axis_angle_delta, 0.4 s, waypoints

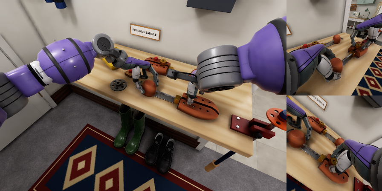R 501 -92 55, -1 0 -100, 98 -19 0, 29, tips 15 25 124, 24 69 125, 7 69 126, -10 40 66. L 548 59 30, -38 -43 -82, -75 66 0, 48, tips 16 -15 124, 24 -78 125, 7 -79 125, -11 -43 56. Base. Camera 178 14 405, 65 12 -75, 18 -98 0

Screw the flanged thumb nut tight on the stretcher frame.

right position: 0.1 -0.2 -0.1; rotation: 0.01 0.01 1.00 45.4; gripper: 2.9; thumb: 0.0 0.0 0.0; middle: 0.0 0.0 0.0; ring: 0.0 0.1 0.0
left position: -0.1 0.0 -0.4; rotation: 0.70 0.67 -0.22 0.4; gripper: 3.3; thumb: 0.0 -2.1 -0.4; index: -0.1 1.0 -0.2; middle: 0.0 1.0 -0.2; ring: 0.0 0.0 0.0
base: 0.0 0.0 0.0
